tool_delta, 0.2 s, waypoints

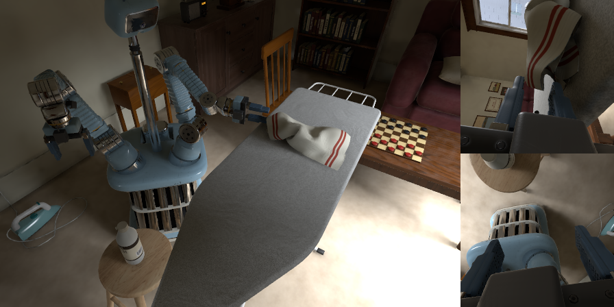R -512 613 713, 0 100 0, -98 0 -20, 94. L 130 595 908, 95 4 -31, -4 100 1, 34. Camera 1521, 0 65 76, 100 0 0

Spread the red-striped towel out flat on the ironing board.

R500500500 L500499517500500500500
